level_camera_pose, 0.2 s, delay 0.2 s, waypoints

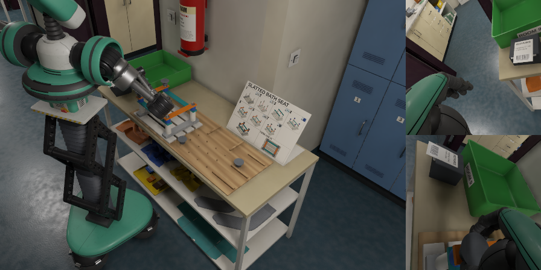R -348 1050 1599, 0 100 0, -11 0 99, 28, tips 15 25 124, 23 68 124, 6 67 124, -10 43 56, -22 42 51. L -823 889 1699, 0 100 -1, -34 0 -94, 96, tips 15 12 123, 21 -106 124, 4 -106 125, -13 -107 122, -28 -104 102. Base. Camera 1220, 1 65 76, 100 -2 0
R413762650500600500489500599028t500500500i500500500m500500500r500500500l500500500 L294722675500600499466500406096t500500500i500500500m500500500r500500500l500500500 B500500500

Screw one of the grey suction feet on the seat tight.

R413762650500600499507501600013t502517495i499492498m501495499 L294722675500600500465500406096
